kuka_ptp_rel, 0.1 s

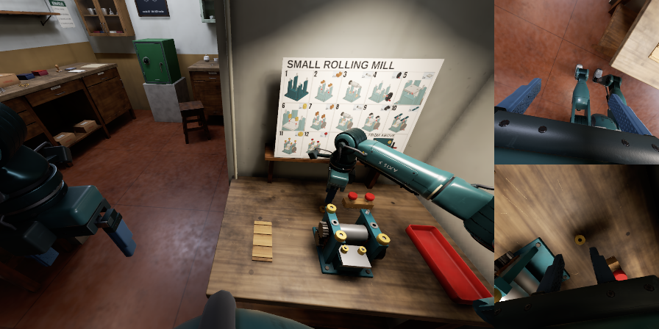R joints 59 51 -60 84 -109 93 -33, 508 -337 95, -1 0 -100, 87 -49 -1, 42. L joints 141 61 -125 138 -66 81 -112, 290 221 270, -1 0 -100, 0 -100 0, 110. Torso joints 438. Base. Camera 115 -10 559, 78 -9 -61, -12 -99 0

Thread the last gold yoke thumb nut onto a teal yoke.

R: PTP_REL {A1 -0.61, A2 -0.38, A3 -0.37, A4 -0.74, A5 -0.45, A6 -0.98, A7 -0.55}
L: PTP_REL {A1 0.00, A2 0.05, A3 -0.02, A4 -0.01, A5 -0.02, A6 0.02, A7 -0.04}
